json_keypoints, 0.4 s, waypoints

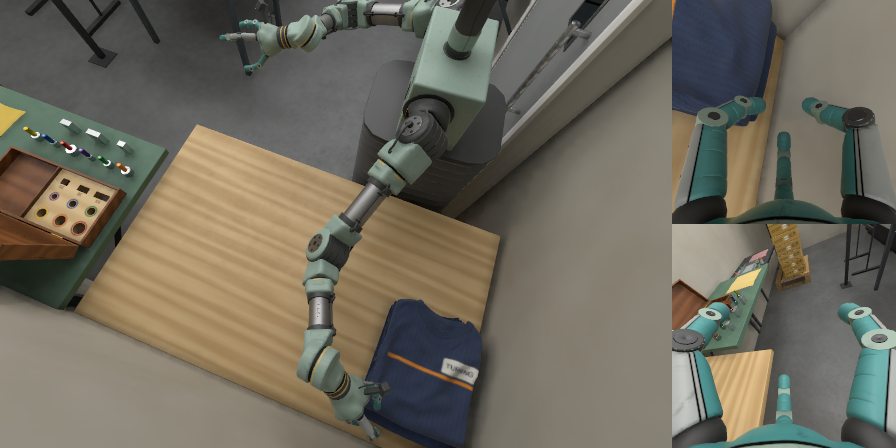R 660 -35 1074, 94 12 -31, -16 -64 -75, 130, tips 0 -73 147, 63 36 147, -63 37 147. L -22 871 995, -65 40 -65, -45 48 75, 48, tips 0 32 146, 28 -16 146, -28 -16 146. Base. Camera 144 711 1822, 6 -32 -94, -96 -29 4
{"right": {"points": [546.8, -49.6, 1110.7, 671.9, 13.6, 1130.0, 648.1, -82.9, 1017.8], "thumb": [0.0, -73.4, 146.8], "index": [62.9, 36.3, 146.9], "middle": [-63.0, 36.6, 147.2]}, "left": {"points": [56.2, 823.2, 1072.8, -37.2, 887.3, 1020.6, -6.4, 854.5, 969.5], "thumb": [0.0, 32.0, 146.5], "index": [27.6, -16.0, 146.2], "middle": [-27.8, -16.2, 146.1]}, "base": [0.0, 0.0, 0.000]}

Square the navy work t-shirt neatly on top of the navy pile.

{"right": {"points": [547.0, -49.9, 1110.6, 672.1, 13.2, 1130.0, 648.3, -83.2, 1017.7], "thumb": [0.0, -73.3, 146.8], "middle": [-62.9, 36.7, 147.3]}, "left": {"points": [-84.1, 840.2, 1015.0, -183.2, 888.6, 955.8, -140.9, 860.9, 905.4], "thumb": [0.0, 33.7, 146.5], "index": [28.9, -16.8, 146.2], "middle": [-28.4, -16.8, 146.1]}, "base": [0.1, -0.2, 0.000]}
